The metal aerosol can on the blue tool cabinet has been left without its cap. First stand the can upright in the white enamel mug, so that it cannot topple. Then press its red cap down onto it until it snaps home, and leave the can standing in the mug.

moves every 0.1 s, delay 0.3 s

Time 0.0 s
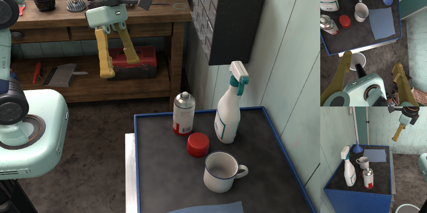C545 R479596375521589459463468413100e425558374

hold
R502502502500499499500
R506505506501498497500
R513512513503497494500
R520520521505494491500
R525526526505492489500
R527530528506491487500
R527532529507489487500
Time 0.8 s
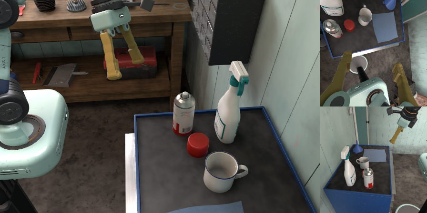C545 R483600379528588462465472411100e425558375

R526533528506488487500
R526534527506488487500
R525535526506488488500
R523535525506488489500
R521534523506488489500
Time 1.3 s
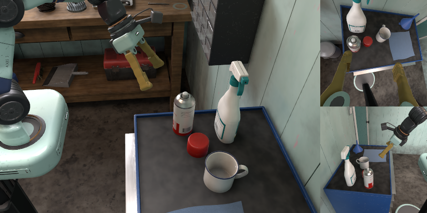C545 R497616394553582477477488403100e426559377

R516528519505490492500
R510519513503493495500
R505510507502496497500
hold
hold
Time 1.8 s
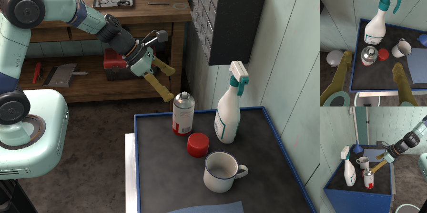C545 R508633405569572495495498400100e433562382

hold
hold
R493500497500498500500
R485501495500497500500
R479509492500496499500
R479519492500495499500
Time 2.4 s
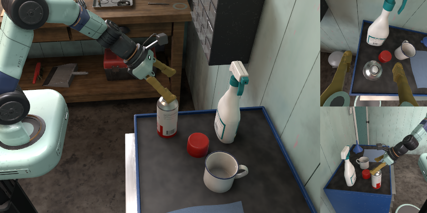C545 R509635406570571498497500400100e434563383

R493528495500496500500
R509534499
R517534501
R516529501500500501460
R511521500500500500460
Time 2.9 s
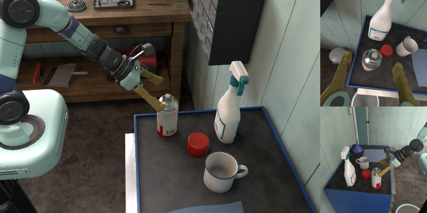C545 R501642403571570503504500400100e432562382

R506514500501500500460
R503506500
hold
R501500499500500500463
hold
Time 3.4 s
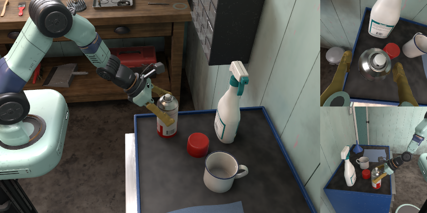C545 R508656404571571503504500400100e444571387

hold
R500500500
hold
R500500500500500500490
hold
R500499500
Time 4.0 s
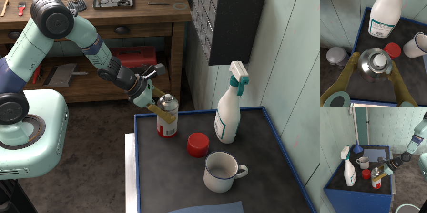C545 R508656404571571503504500400067e444571387

R500492500
R501481499
R501465498499500499500
R502452496499501499500
R507448490500503499500
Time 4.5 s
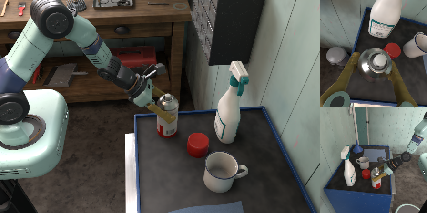C545 R508655404570571503504500400066e443570387

R514451483501505499500
R523466472500507500500
R531482461500510500500
R535494455500511499500
R535499453499512499500
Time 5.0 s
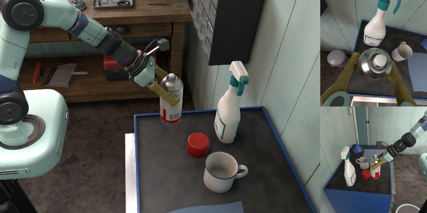C545 R511633399571571500500500400066e433562379

R534501453499512499500
R533502453499512499500
R532503455499512500500
R530503458500511500500
R523502468500508499500
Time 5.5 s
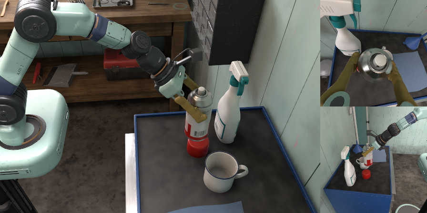C545 R529629376569571487481500402066e443566374

R514501479499505499500
R506499490499503499500
hold
R499499500
hold
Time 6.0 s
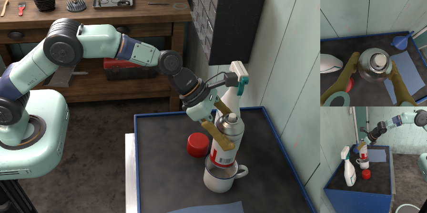C545 R543631357566571476465500406066e454576369

R499501500
R499507500500500501500
R498515501
R499527501500500501500
R499536500
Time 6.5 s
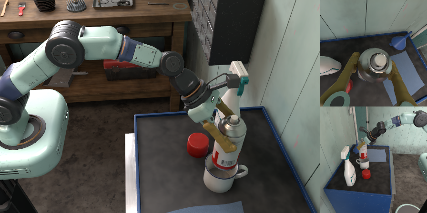C545 R543631357566570475464500407066e455576369

R499539500
R498535501
R498526501
R498516501
R498509500
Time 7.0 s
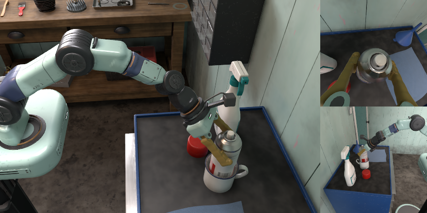C545 R543647357565571474464500407066e459582369

R499505500500500500534
R499502499
hold
hold
hold
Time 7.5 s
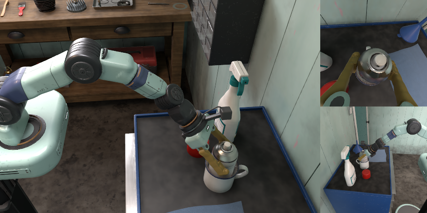C545 R543655357566571475464500407066e461586370

hold
hold
hold
hold
hold
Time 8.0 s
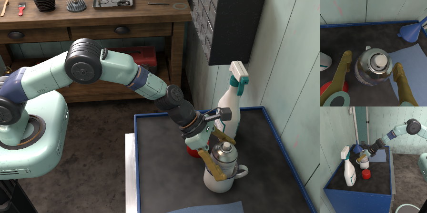C545 R543656357565571475464500407100e461586370

R495496502
R488490504
R479481508
R471475512
R466479520500498500500
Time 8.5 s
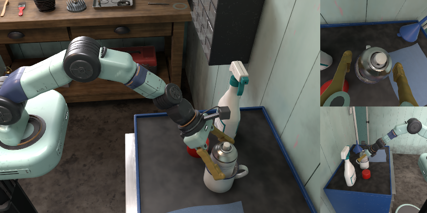C545 R541655358565571474464500407100e461585370

R467489527500496500500
R477509533500493500500
R487526537500491500500
R492533538500490501500
R493530535501490500500
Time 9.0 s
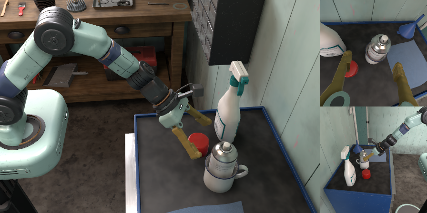C545 R526646368567571477468500405100e450571373

R493522526501492500500
R494513517501495500500
R497506508
hold
hold
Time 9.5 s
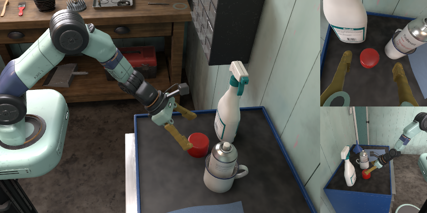C545 R522660385570570488483500401100e453576381

hold
R503504499
R506510498
R512518498
R516525497
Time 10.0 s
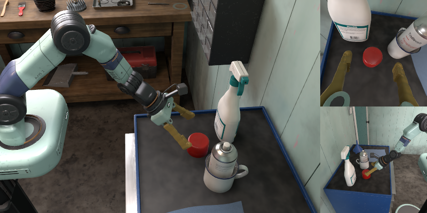C545 R522661386570570489484500401100e453577382

R516525497
R514521498500500500461
R510516499
R506510499
R503505500
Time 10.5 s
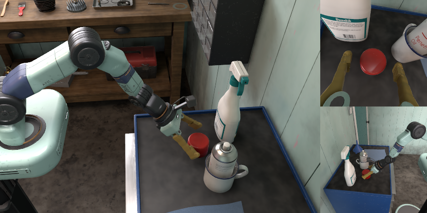C545 R529672385570571489484500401100e459587383

hold
hold
hold
hold
hold
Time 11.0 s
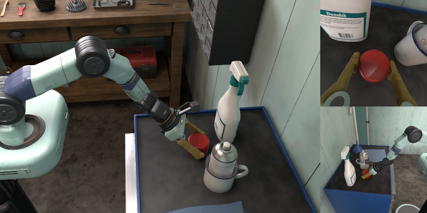C545 R531676385570571489484500401063e462592382

R500494500
R500485500
R501471499
R500459499
R500452499
R500450499
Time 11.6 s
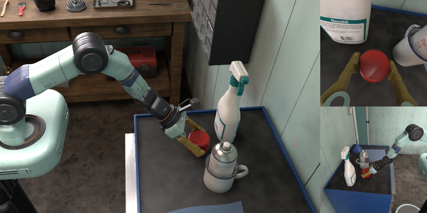C545 R531671385570571489484500401063e461590382

R502449497
R503449494499501500500
R506450489499502500500
R508456482500502500500
R513473470500503500500
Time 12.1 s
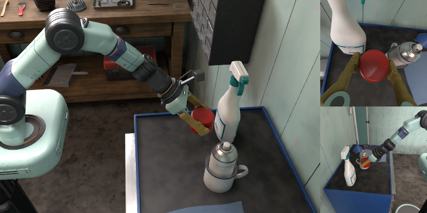C545 R531645384570571489484500401063e452575379

R518490459500505500500
R520501455500506500500
R519506457500506500500
R514506468499505500500
R508504480
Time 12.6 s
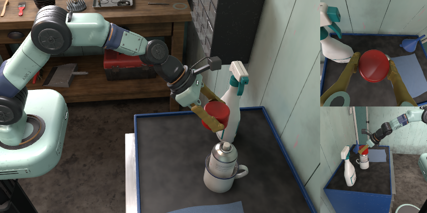C545 R538630369569571485478501402063e449570373

R503501491499502499500
hold
R500500500
hold
R500501500500500500493
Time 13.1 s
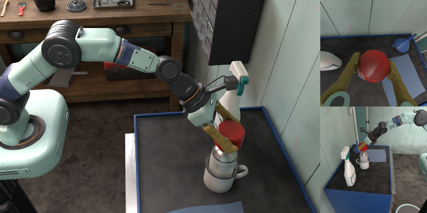C545 R543632357568571480472500404063e454575368

R500505500
R500510500
R500515500500500500504
R500518500
R499517500
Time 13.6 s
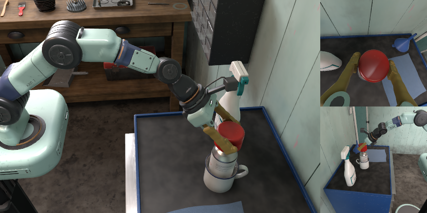C545 R543633357568570480472500404063e454576368

R499512500
R500510500
R501508500
R502508499
R503511499
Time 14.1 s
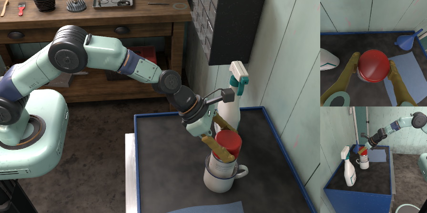C545 R543641357568570480472500404064e456578368

R503512499500500501490
hold
R503508499
R501503499
R500498499
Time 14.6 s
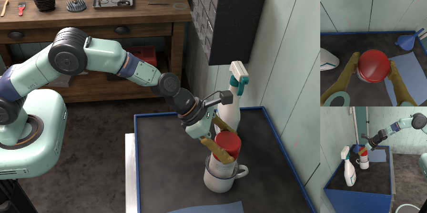C545 R543642357569569481472501404065e457579368

R500493500
R499492500
R498494500500500500500
hold
hold
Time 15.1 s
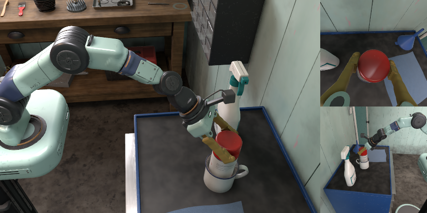C545 R543641357568571480472500404065e457578368

hold
hold
hold
R499502500
R499505500
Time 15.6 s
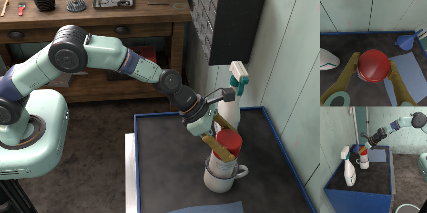C545 R543641357568571480472500404065e456578368

R499505500
R499503500500500500535
hold
hold
hold
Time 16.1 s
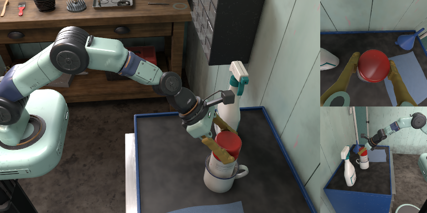C545 R543642357568571480472500404065e457579368

hold
hold
hold
hold
R499499500
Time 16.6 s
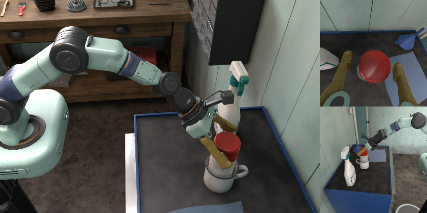C545 R543642357568571480472500404100e457579368

R495495501
R489488503
R478477506
R469469509
R465465510
R466466509
R474474507
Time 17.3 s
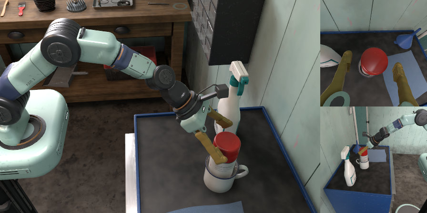C545 R538637359568570480472500404100e452573368

R484484505
R493494502
R498499500
hold
hold
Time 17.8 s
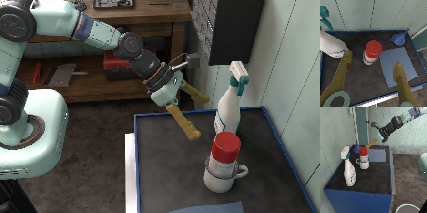C545 R523621363569570480472500404100e436561369

hold
hold
hold
hold
hold
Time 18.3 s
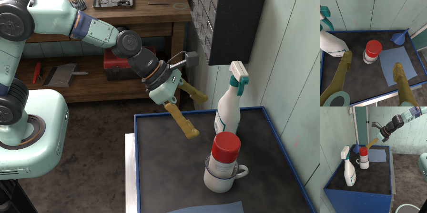C545 R522621363568571480472500404100e435561369

hold
hold
hold
hold
hold
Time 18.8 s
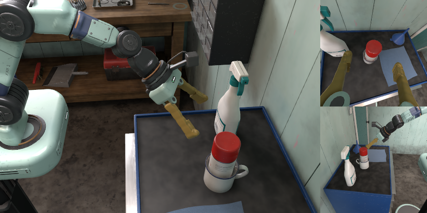C545 R522621363568571480472500404100e435561369

done
